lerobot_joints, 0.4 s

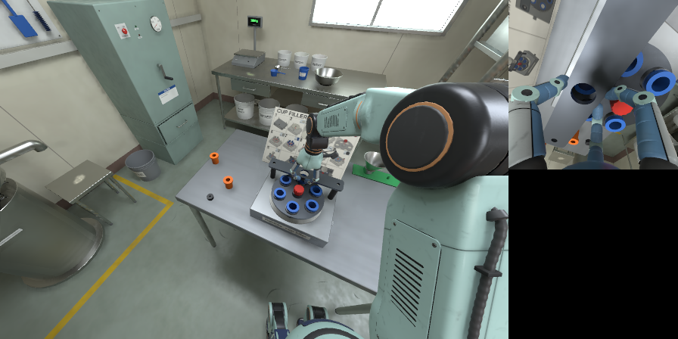R joints -5 24 95 -2 50 -152, 507 44 163, 3 -1 -100, -93 36 -3, 47, tips 0 -48 147, 15 18 142, -16 18 142. Torso joints 260. Base. Camera 52 216 706, 66 5 -75, 7 -100 0
{"j1.pos": -5.3, "j2.pos": 24.2, "j3.pos": 95.2, "j4.pos": -2.1, "j5.pos": 50.1, "j6.pos": -152.5, "grip.pos": 33, "thumb_x.pos": 0.0, "thumb_y.pos": -47.6, "thumb_z.pos": 146.8, "index_x.pos": 15.3, "index_y.pos": 17.5, "index_z.pos": 142.3, "middle_x.pos": -15.5, "middle_y.pos": 17.6, "middle_z.pos": 142.3, "t1.pos": 259.7, "forward.pos": 0.0, "left.pos": 0.0, "turn_left.pos": 0.0}

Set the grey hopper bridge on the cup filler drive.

{"j1.pos": -5.3, "j2.pos": 25.5, "j3.pos": 96.1, "j4.pos": -2.2, "j5.pos": 47.9, "j6.pos": -152.3, "grip.pos": 22, "thumb_x.pos": 0.0, "thumb_y.pos": -12.7, "thumb_z.pos": 136.7, "index_x.pos": 3.4, "index_y.pos": 1.6, "index_z.pos": 133.4, "middle_x.pos": -3.5, "middle_y.pos": 2.6, "middle_z.pos": 134.2, "t1.pos": 259.8, "forward.pos": 0.0, "left.pos": 0.0, "turn_left.pos": 0.0}
